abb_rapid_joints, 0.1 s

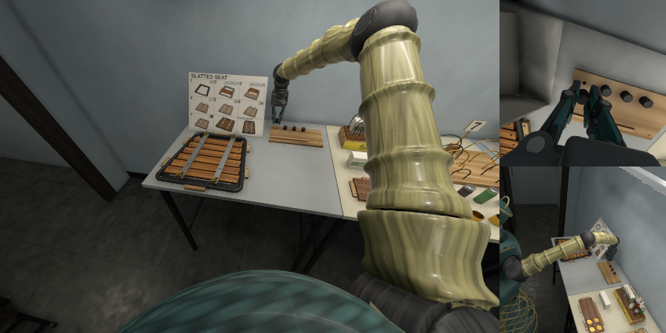R joints 123 25 14 66 -30 -60 30, 922 -442 75, 0 0 -100, -48 -88 0, 18. Torso joints 562. Base. Head -18 45. Camera 129 -26 593, 67 -22 -71, -31 -95 0
MoveAbsJ [122.8,25.4,14.1,65.9,-29.6,-60.3,30.3], vmax, fine, tool0;
g_MoveTo 17.6;
Set_torso [562.4];
Set_base [0.0,0.0,0.0];
Set_head [-18.1,45.0];

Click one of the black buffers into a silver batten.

MoveAbsJ [127.7,24.8,13.5,72.6,-30.4,-59.3,33.8], vmax, fine, tool0;
g_MoveTo 0.0;
Set_base [-0.1,0.0,0.0];
Set_head [-18.0,45.0];
